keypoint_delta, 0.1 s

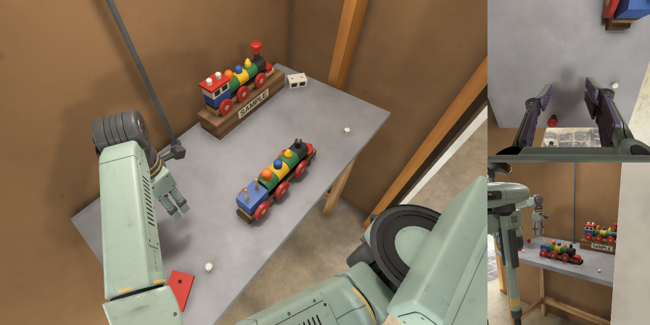R -223 542 287, 1 100 0, 73 -1 -69, 58. Base. Camera 667, -7 81 59, 100 9 0

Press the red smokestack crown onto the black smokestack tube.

R447518470497500500498500500 B500500500
